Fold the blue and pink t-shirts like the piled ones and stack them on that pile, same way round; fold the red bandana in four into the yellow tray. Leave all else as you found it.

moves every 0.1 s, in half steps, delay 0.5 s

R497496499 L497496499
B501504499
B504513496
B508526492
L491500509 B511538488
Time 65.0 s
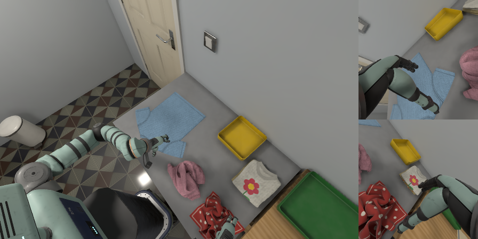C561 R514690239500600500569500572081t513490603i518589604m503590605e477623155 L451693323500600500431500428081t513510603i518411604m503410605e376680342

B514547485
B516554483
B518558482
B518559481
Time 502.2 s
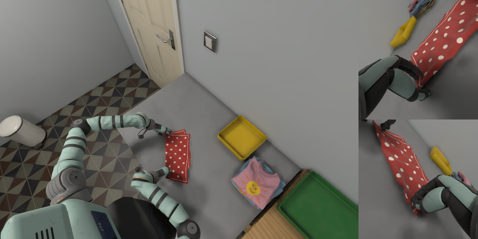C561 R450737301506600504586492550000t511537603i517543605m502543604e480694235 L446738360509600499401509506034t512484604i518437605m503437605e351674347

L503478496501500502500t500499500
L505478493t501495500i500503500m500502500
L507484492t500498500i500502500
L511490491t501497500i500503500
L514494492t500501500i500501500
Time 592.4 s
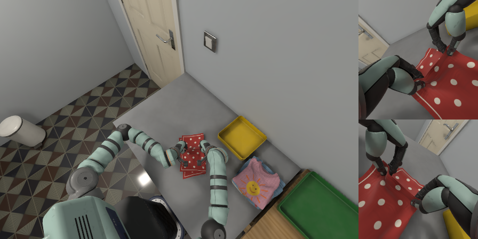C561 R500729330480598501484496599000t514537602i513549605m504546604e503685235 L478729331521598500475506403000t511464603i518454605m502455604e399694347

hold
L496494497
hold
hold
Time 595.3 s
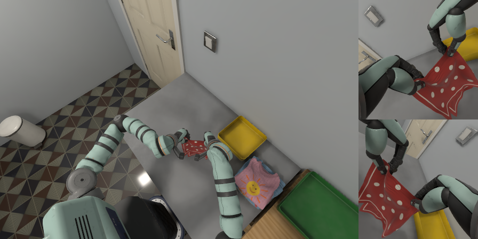C561 R505693327485599508502492600000t514537602i514549605m504545604e513665228 L483693332525597501458512410000t511464603i517454605m502455604e403676351

R503496496
hold
hold
hold
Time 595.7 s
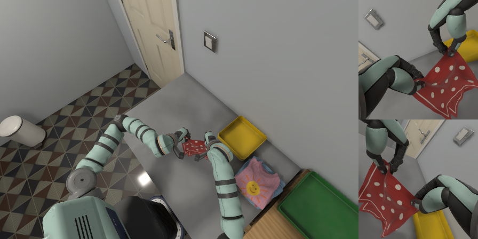C561 R505691326486599509504491600000t514537602i514549605m504545604e513664227 L483691331525597501456512411000t511464603i517454605m502455604e404676351

R501502497 L493502499
R497508499498502501500 L491508500498500501500
R497512499 L489512501499500503500
R497514499498500501500 L490512503499500503500
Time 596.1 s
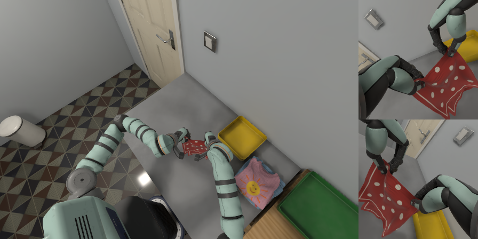C561 R505691326486599509504491600000t514537602i514549605m504545604e513664227 L483691331526597501456513411000t511464603i517454605m502455604e404676351

R497514499498500501500 L490512503
R498516501498500501500 L490514503499500503500
R497516502498500501500 L490516503497500504500
R496516505498502501500 L490516506
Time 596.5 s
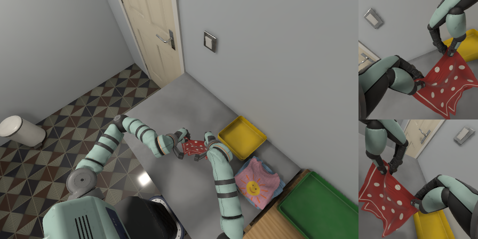C561 R505693327485599508504492600000t514537602i514549605m504545604e513665227 L482693332525597500456511411000t511464603i517454605m502455604e402677351

R497518506499502503500 L491516509498500501500
R498518508499500503500 L491516512499500503500
R498518508498500501500 L491516512499500503500
R498518508498502501500 L491516509499500503500
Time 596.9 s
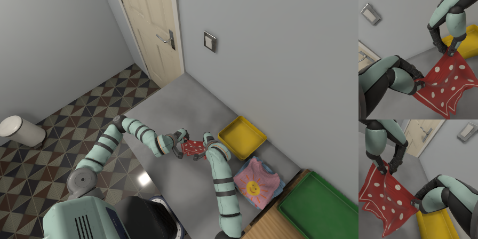C561 R504696327484598507504493600000t514537602i514549605m504545604e512667228 L481697333523597500456510411000t511464603i517454605m502455604e401679351

R500518504498502501500 L494518506499500503500
R502516499498500501500e493504508 L496516500
R501516490 L494516494
R500516484 L493516488500500500500
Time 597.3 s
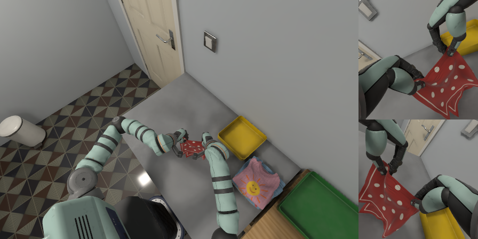C561 R502702330482598506504495600000t514537602i514549605m504545604e510670231 L480702335522598498456508411000t511464603i517454605m502455604e398682351

R500516479 L493514483
R500512479 L494512481
R500512479 L494510481
R500512479 L493510483
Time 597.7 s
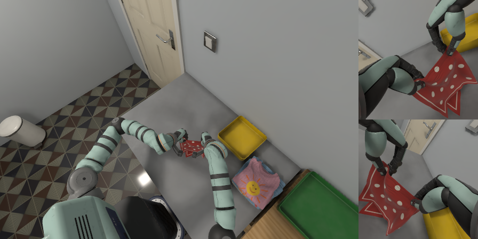C561 R501706331481598505504496600000t514537602i514549605m504545604e509671232 L479706336520598497456507411000t511464603i517454605m502455604e396685351

R499508482 L493508483
R499506482 L493506483
R499506482 L493506483
R500506484 L494506485
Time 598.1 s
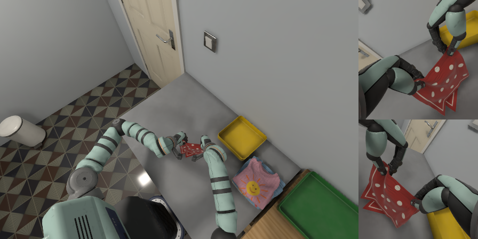C561 R501709328481598505504496600000t514537602i514549605m504545604e511673229 L478710333520598497456506411000t511464603i517454605m502455604e396686351

R502502487
L497496495
R503496496
L496496497
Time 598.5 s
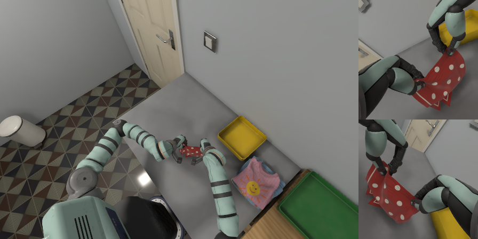C561 R500712325481598505504496600000t514537602i514549605m504545604e513675225 L478712330521598497456506411000t511464603i517454605m502455604e397688350

hold
R503490498 L497490499
R504482503 L497482504
R505478504 L498478505
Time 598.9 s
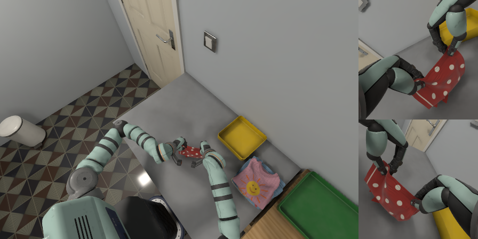C561 R499713323481598505504496600000t514537602i514549605m504545604e513676224 L477713328520598497456506411000t511464603i517454605m502455604e397688350

R506476506 L499476507
R504476507 L499474510
R505476509 L499474510
R506476510 L500476512
R505476509 L500478512
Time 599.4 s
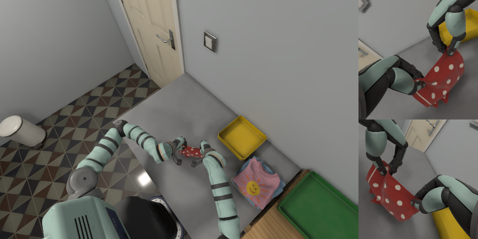C561 R500711324480598505504496600000t514537602i514549605m504545604e513674225 L477711329520598497456506411000t511464603i517454605m502455604e398687350

R507480508 L500480512
R507482508 L500480509
R505486504 L498486505
Le501508497
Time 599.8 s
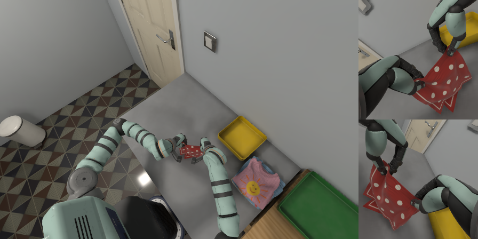C561 R500707326480598505504496600000t514537602i514549605m504545604e512672228 L478707331520598497456506411000t511464603i517454605m502455604e397684351

hold
hold
hold
hold
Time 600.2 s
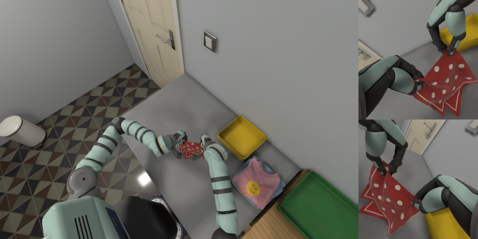C561 R501704329480598505504496600000t514537602i514549605m504545604e510670230 L479704334520598497456506411000t511464603i517454605m502455604e397682351

hold
hold
hold
Lt504482491i499516493m502507497
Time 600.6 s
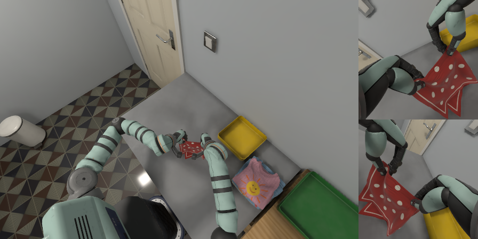C561 R501703329480598505504496600000t514537602i514549605m504545604e510670230 L479704334520598497456506411000t511464603i517454605m502455604e397683351

Lt502492497i500508497m501502499
Lt501506502i500497500m501495501
Lt501509502i500495500m500494501
Lt501510502i499495500m500494501
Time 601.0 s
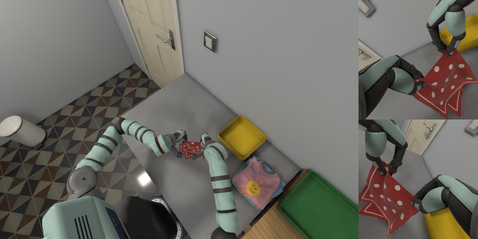C561 R501703329480598505504496600000t514537602i514549605m504545604e510670230 L479704334520598497456506411000t511464603i517454605m502455604e397683351

Lt500506501i500496500m500497500
Lt500502500i500499500m500499500
hold
L499498498t500502500i500498500m500498500
Lt500501500i500499500m500499500
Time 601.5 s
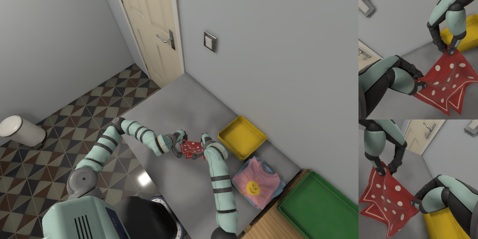C561 R501703329481598505504496600000t514537602i514549605m504545604e510670230 L478704334520598497456506411004t513468604i518452605m503451605e397683351

L500500496t500505500i500495500m500495500
Lt500501500i500499500m500499500
L498500497t500505500i500495500m500495500
L499502498t500501500i500499500m500499500
